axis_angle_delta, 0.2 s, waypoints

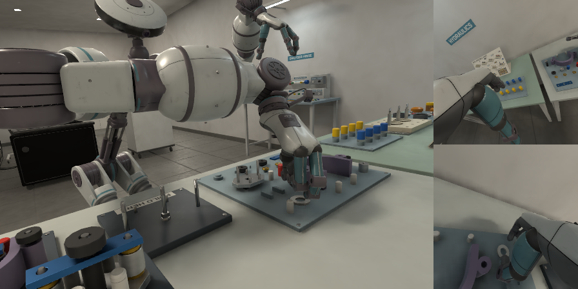R 802 -197 19, 2 -2 -100, 65 -76 3, 26, tips 24 26 133, 25 90 135, 8 55 93. L 539 380 347, 0 0 -100, -100 0 0, 119, tips 22 14 152, 30 -130 154, 6 -130 154. Camera 941 -677 241, -55 80 -23, 83 55 -7

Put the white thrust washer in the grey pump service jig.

right position: 0.0 0.0 -0.9; gripper: 2.6; thumb: 0.0 0.0 0.0; index: 0.0 0.0 -0.1; middle: 0.1 0.0 -0.1
left position: 0.0 0.0 0.0
